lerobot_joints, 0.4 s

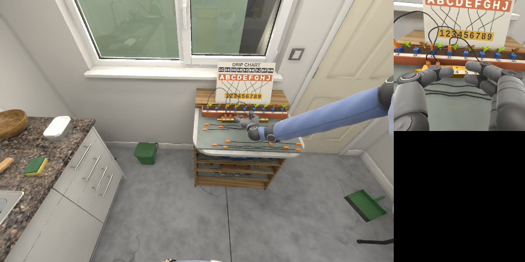R joints 88 38 -142 94 22 -53 -158, 976 -302 963, 92 -3 -38, -3 -100 1, 21, tips 0 -23 159, 15 21 160, -15 21 160. Torso joints 897. Base. Camera 138 -6 1712, 68 2 -73, 2 -100 0
{"j1.pos": 88.0, "j2.pos": 38.0, "j3.pos": -141.6, "j4.pos": 93.9, "j5.pos": 21.6, "j6.pos": -52.9, "j7.pos": -157.7, "grip.pos": 14, "thumb_x.pos": 0.0, "thumb_y.pos": -22.8, "thumb_z.pos": 158.9, "index_x.pos": 15.2, "index_y.pos": 21.2, "index_z.pos": 160.0, "middle_x.pos": -15.2, "middle_y.pos": 20.9, "middle_z.pos": 160.1, "t1.pos": 896.6, "forward.pos": 0.0, "left.pos": 0.0, "turn_left.pos": 0.0}

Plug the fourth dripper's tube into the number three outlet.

{"j1.pos": 96.7, "j2.pos": 46.8, "j3.pos": -135.3, "j4.pos": 97.8, "j5.pos": -17.6, "j6.pos": -28.9, "j7.pos": -147.7, "grip.pos": 14, "thumb_x.pos": 0.0, "thumb_y.pos": -23.0, "thumb_z.pos": 159.0, "index_x.pos": 15.2, "index_y.pos": 21.8, "index_z.pos": 160.2, "middle_x.pos": -15.2, "middle_y.pos": 21.6, "middle_z.pos": 160.3, "t1.pos": 899.6, "forward.pos": -0.1, "left.pos": 0.0, "turn_left.pos": 0.0}
